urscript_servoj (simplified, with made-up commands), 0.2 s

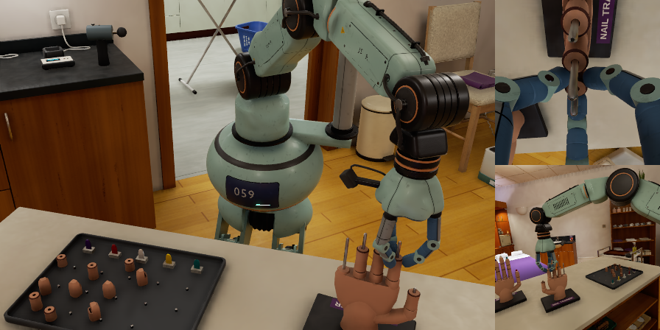R joints -34 42 57 -6 74 -107, 531 343 189, 2 -1 -100, -79 62 -3, 13, tips 0 -15 146, 12 7 146, -13 7 146. Torso joints 285. Base. Camera 1192 267 684, -85 -21 -48, -25 97 1
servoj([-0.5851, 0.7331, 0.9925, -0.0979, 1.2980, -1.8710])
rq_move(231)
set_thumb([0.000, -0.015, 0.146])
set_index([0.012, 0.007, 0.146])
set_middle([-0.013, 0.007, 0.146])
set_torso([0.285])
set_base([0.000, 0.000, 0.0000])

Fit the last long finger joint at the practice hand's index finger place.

servoj([-0.5857, 0.7296, 0.9844, -0.0976, 1.3092, -1.8715])
rq_move(255)
set_thumb([0.000, -0.014, 0.146])
set_index([0.011, 0.006, 0.146])
set_middle([-0.012, 0.006, 0.145])
